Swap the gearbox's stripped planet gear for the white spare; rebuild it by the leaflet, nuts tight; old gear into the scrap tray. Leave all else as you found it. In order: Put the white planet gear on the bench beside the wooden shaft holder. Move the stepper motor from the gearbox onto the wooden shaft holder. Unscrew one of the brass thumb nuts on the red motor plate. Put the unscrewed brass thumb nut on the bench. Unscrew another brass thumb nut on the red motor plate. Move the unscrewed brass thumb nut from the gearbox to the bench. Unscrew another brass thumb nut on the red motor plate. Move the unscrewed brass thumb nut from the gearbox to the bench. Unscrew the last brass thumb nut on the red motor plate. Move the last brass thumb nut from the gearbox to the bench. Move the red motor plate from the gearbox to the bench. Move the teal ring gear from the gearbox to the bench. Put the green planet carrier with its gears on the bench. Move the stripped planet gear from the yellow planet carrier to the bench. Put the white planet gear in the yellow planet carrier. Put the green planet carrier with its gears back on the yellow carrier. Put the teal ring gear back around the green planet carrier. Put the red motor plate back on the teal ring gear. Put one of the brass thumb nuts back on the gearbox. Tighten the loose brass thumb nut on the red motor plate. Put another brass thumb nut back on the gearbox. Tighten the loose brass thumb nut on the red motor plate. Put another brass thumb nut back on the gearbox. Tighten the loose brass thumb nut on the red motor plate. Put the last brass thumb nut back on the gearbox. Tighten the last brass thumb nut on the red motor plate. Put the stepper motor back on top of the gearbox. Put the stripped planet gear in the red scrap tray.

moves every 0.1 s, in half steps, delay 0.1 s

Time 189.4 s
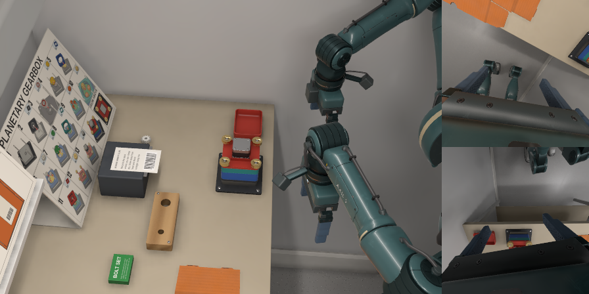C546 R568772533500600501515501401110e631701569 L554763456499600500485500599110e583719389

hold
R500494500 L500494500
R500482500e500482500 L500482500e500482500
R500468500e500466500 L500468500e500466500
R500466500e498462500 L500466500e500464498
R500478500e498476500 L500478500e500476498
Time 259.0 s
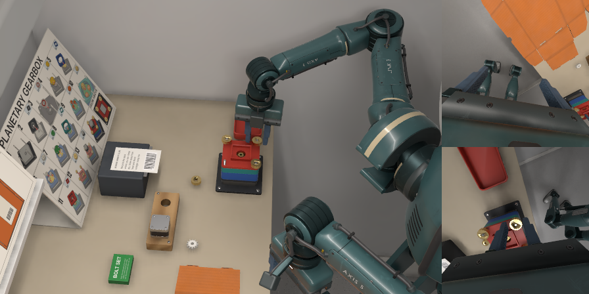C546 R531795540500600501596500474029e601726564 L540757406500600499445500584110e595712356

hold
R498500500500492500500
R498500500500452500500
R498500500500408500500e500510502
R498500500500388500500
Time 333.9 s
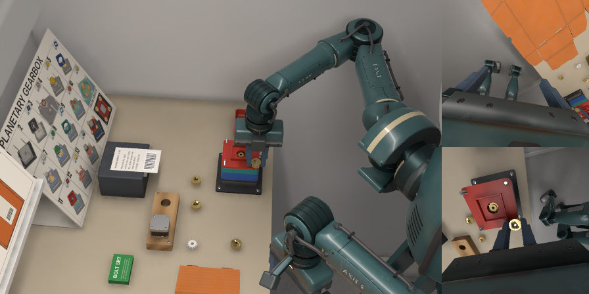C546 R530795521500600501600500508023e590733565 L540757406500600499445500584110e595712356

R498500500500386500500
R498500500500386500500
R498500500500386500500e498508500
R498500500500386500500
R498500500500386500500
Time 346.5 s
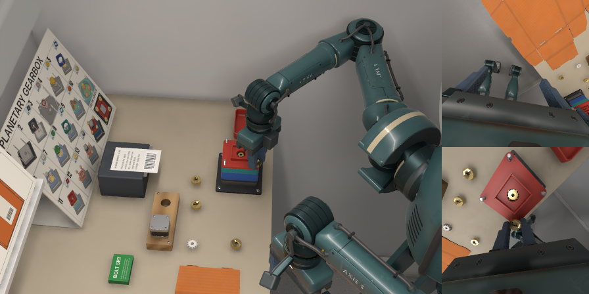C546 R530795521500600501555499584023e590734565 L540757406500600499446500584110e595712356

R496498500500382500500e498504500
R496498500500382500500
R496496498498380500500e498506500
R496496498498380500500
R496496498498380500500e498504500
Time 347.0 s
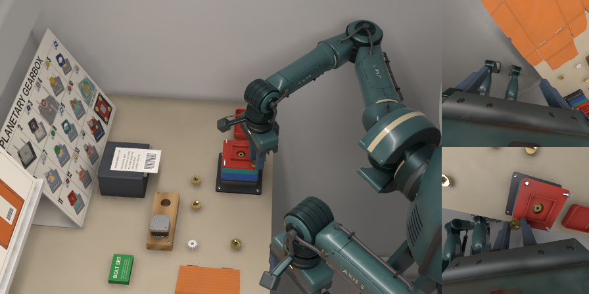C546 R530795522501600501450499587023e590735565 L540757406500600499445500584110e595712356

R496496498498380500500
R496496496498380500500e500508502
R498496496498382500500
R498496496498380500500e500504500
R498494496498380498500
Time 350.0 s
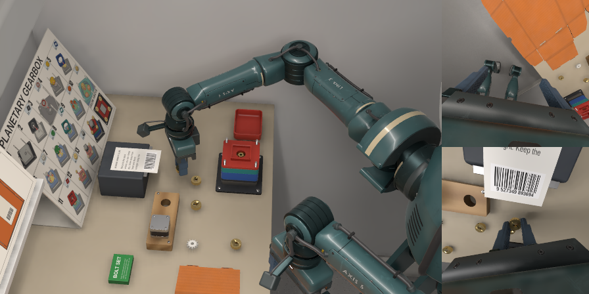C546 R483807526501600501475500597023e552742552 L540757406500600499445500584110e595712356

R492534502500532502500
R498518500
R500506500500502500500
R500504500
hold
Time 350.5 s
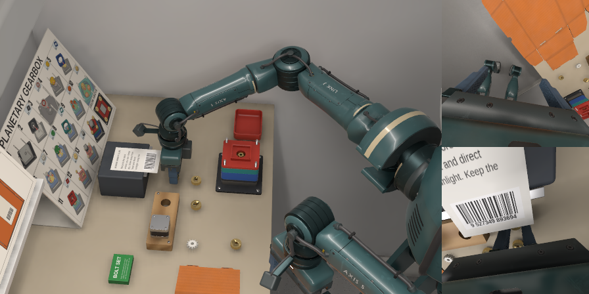C546 R480814526500600501506499600023e549743550 L540757406500600499445500584110e595712356

R500504500500500500513
hold
hold
R500500500500498500500
R502496500
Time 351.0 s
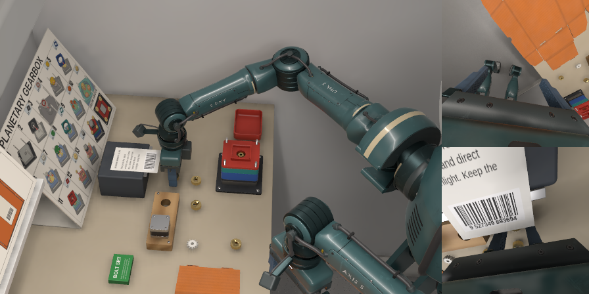C546 R480815526501600501506499600036e548743550 L540757406500600499445500584110e595712356

R504480500500494500500
R512460501500484500528
R532442504500456500500
R554430507500426500500e552482536
R568428509498408500500e562484537
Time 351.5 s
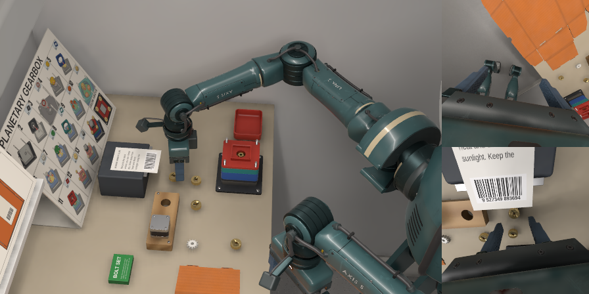C546 R485805527500600501482499598059e552741553 L540757406500600499445500584110e595712356

R575432510498400498500e568488535
R585444512500398498500e574486533
R591458512500400498500e580486530
R595480511500408498500e583490526
R593500512500418498500
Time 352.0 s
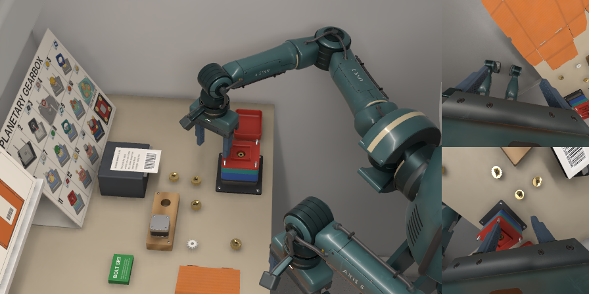C546 R506790530500600501411499546064e571737562 L540757406500600499446500584110e595712356

R575506510500438498500
R552506508500458498500
R526504503498478498500
hold
R500500500
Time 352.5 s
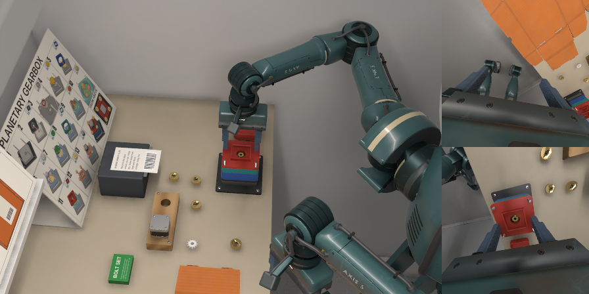C546 R521791531500600501400500505064e588735565 L540757406500600499445500584110e595712356

R500500500500500500500
hold
R500502500
R502510502
R502520502502500500500
R502524502
R500522502
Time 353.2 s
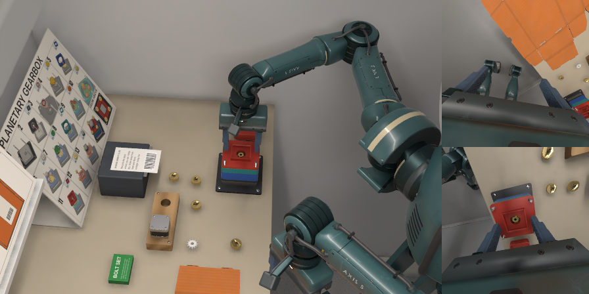C546 R521793532500600501400500505064e588735565 L540757406500600499445500584110e595712356

R500512500
hold
hold
R500500500500500500474
hold
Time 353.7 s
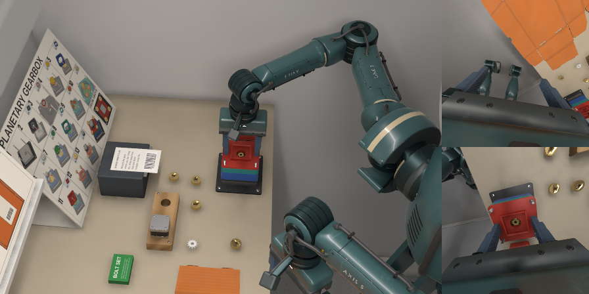C546 R521796532500600501400500505064e588735565 L540757406500600499445500584110e595712356

hold
hold
hold
hold
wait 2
R500484500
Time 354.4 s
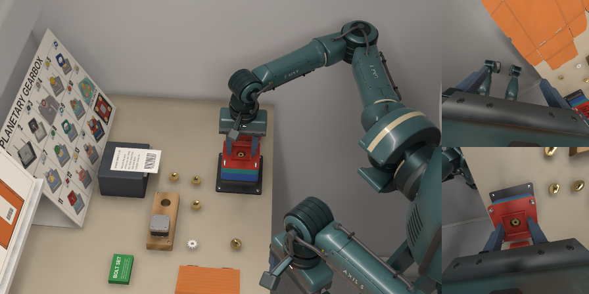C546 R521796532500600501400500505048e588735565 L540757406500600499445500584110e595712356

R500466500
R498448500e502506502
R490440504
R463446520
R434460535
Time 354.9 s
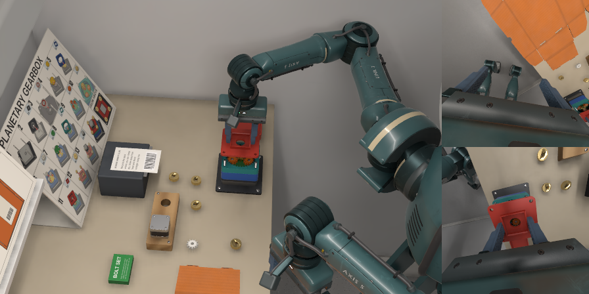C546 R520785533500600501400500505048e587736565 L540757406500600499445500584110e595712356

R414480546
R408504548
R418538544
R430566537500500502500
R442586533
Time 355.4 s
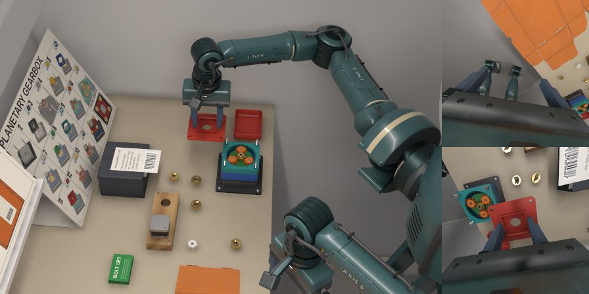C546 R498786544501600501400501505048e572736562 L540757406500600499445500584110e595712356

R451594526
R465594520
R475588515
R486568509
R494546504
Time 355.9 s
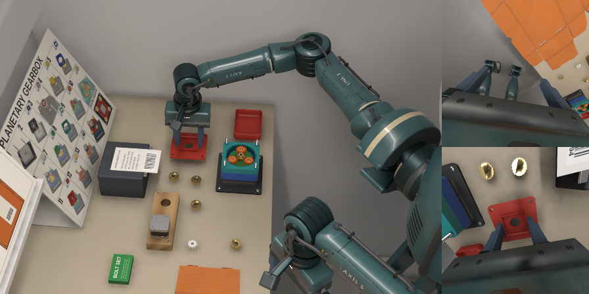C546 R488810550501600501400501505048e561739558 L540757406500600499445500584110e595712356

R500522502
hold
hold
hold
R500502500500502500516
hold
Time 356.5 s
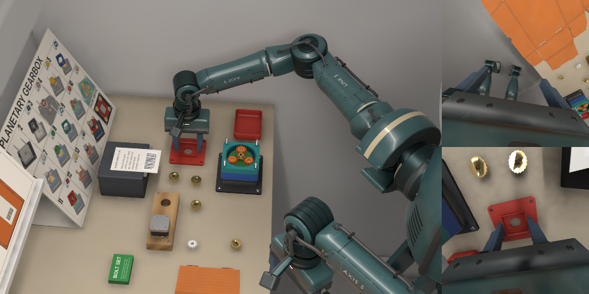C546 R487814550501600501400501505048e559739557 L540757406500600499445500584110e595712356

R500502500500500500500
hold
R500496500
R502478498
R506456496500500500540e514502509
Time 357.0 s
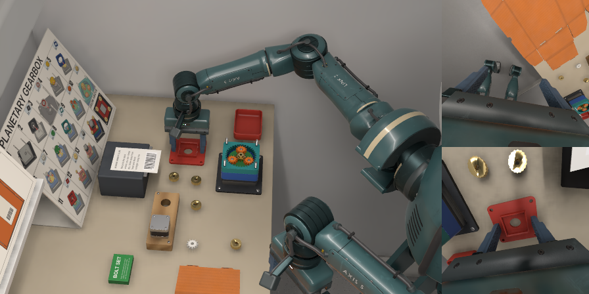C546 R487814550501600501400501506064e559739557 L540757406500600499445500584110e595712356

R516430491500500500540
R527412487500500500538
R541408480
R553418471
R570450461
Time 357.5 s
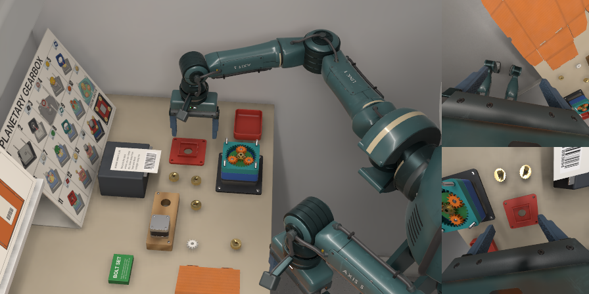C546 R493795547500600501400500506096e567738560 L540757406500600499445500584110e595712356

R588482452e565494519
R594506449
R588518452
R570518463
R549514474
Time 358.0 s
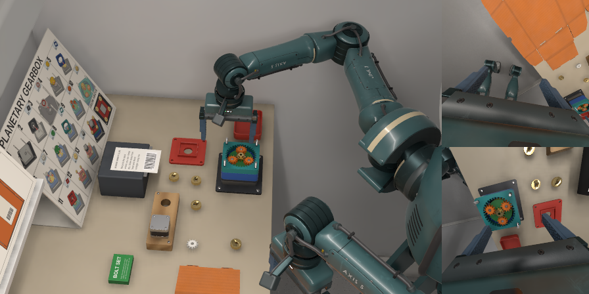C546 R515790535500600502400499506107e584735565 L540757406500600499445500584110e595712356

R525508487
hold
hold
R500500498
R500502498
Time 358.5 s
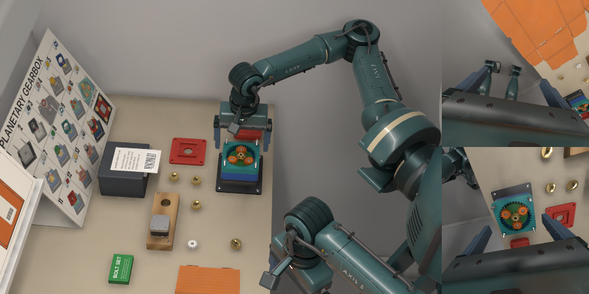C546 R521792532500600501400500506107e588734565 L540757406500600499445500584110e595712356

R500512500
R500524500
R500532500e498506500
R500536500e496508500
R498534500
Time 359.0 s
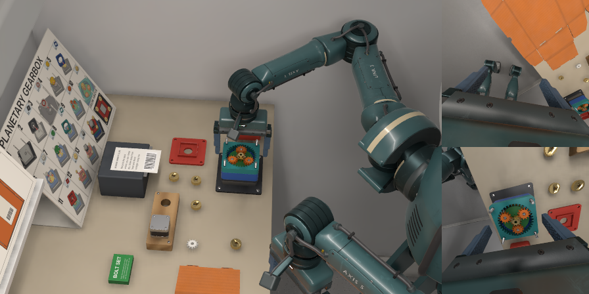C546 R521797532500600501400500506107e588734565 L540757406500600499445500584110e595712356

R498526500
R500516500
hold
hold
R500498500500500500474
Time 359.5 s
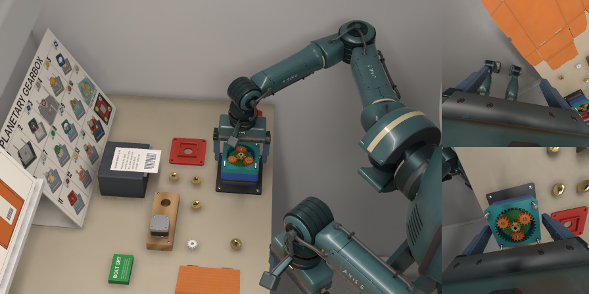C546 R521802532500600501400500506107e587735565 L540757406500600499445500584110e595712356

hold
hold
hold
hold
hold
R500484500
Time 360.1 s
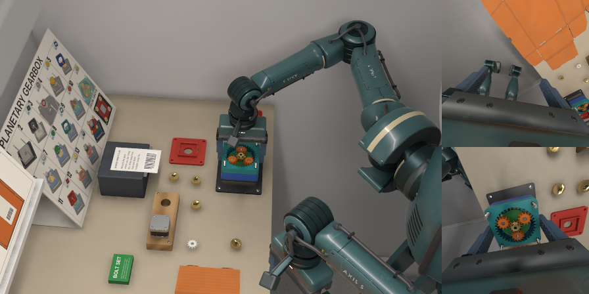C546 R521802532500600501400500506092e587735565 L540757406500600499445500584110e595712356

R500466500
R500454498
R500450494
R499448474
R495450446e466510496
